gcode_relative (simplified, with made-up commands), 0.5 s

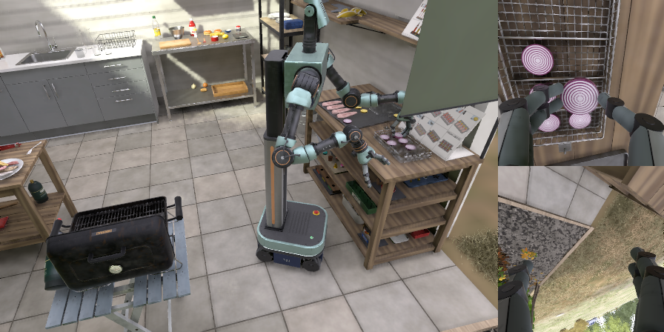R 429 -299 961, 57 0 -82, 46 83 32, 126, tips 0 -75 146, 12 74 147, -12 74 147. L 568 213 892, -11 -6 -99, -89 -43 13, 46, tips 0 31 145, 12 -31 147, -12 -32 147. Base. Camera 249 -1565 1870, -27 77 -58, 96 29 -6

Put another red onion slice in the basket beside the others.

T1 G91 G1 X0.0 Y-0.4 Z-0.1
T2 G91 G1 X14.5 Y-33.2 Z0.7 A-0.2 B0.9 C2.0 S31.3
